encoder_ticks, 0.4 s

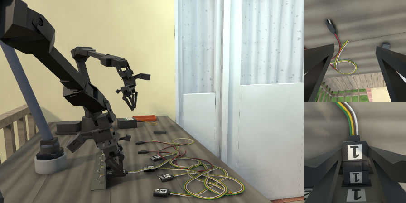R joints 69 11 114 -17 48 -109, 242 -126 37, 25 4 -97, 13 -99 0, 32. L joints 44 -22 126 -9 64 38, 278 299 156, 24 -3 -97, 15 99 0, 53. Camera 310 -795 332, 5 99 -14, 100 -5 -2
2827,2179,3350,1857,2594,812,32,2549,1803,3483,1945,2780,2483,53

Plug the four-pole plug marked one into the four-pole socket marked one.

2828,2178,3351,1857,2593,804,47,2549,1803,3483,1945,2780,2483,53
